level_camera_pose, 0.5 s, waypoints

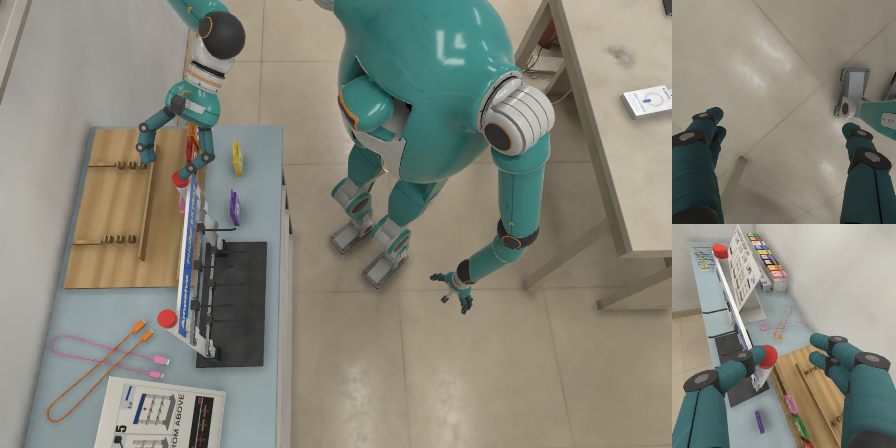R -270 733 426, -44 60 -67, -90 -25 37, 47, tips 0 -28 144, 12 36 146, -12 36 147. L 420 1565 430, 0 100 0, -69 0 72, 126, tips 0 75 145, 12 -74 147, -12 -74 147. Base. Camera 1916, 2 92 40, 100 -3 0
R433683357456560433410475537047t500500500i500500500m500500500 L605891357500600500431500572126t500500500i500500500m500500500 B500500500

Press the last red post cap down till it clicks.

R432682357455563436411474537062t500486502m500500499 L604891357500600500431500572126
